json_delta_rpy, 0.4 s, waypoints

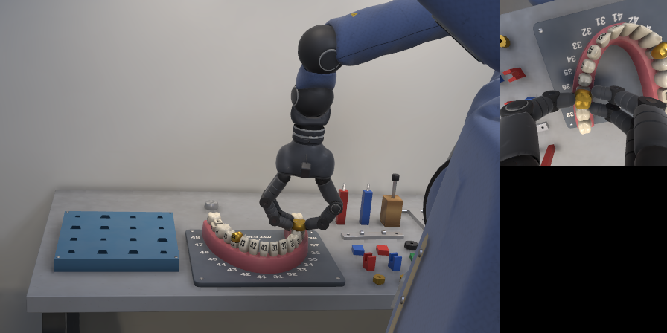R 404 -616 861, 1 0 -100, 98 18 1, 22, tips 0 -24 158, 15 21 160, -15 20 160. Base. Camera 94 777 1420, 27 -92 -30, -95 -31 7

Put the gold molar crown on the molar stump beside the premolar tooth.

{"arm": {"position": {"x": 0.4, "y": 0.3, "z": -4.8}, "grip": 0.04, "thumb": {"thumb_x": 0.0, "thumb_y": 3.3, "thumb_z": -1.6}, "index": {"index_x": 0.0, "index_y": -3.5, "index_z": -1.3}, "middle": {"middle_x": 0.0, "middle_y": -3.4, "middle_z": -1.6}}}
